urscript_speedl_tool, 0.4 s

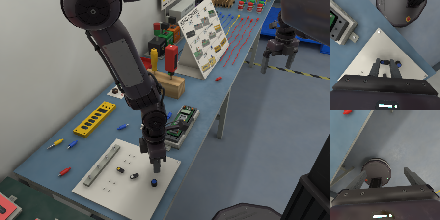R 445 558 957, 0 100 0, 94 0 33, 110. L -36 671 554, -1 100 0, 21 0 -98, 28. Base. Camera 1493, -1 63 78, 100 1 0

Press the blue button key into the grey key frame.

speedl(in_tool([-0.001, 0.000, 0.000, 0.00, 0.00, 0.00]), a=5) # right
rq_move(0) # right
speedl(in_tool([0.033, -0.051, -0.178, 0.00, 0.00, -0.29]), a=5) # left
rq_move(254) # left
set_base([0.000, 0.000, 0.000])
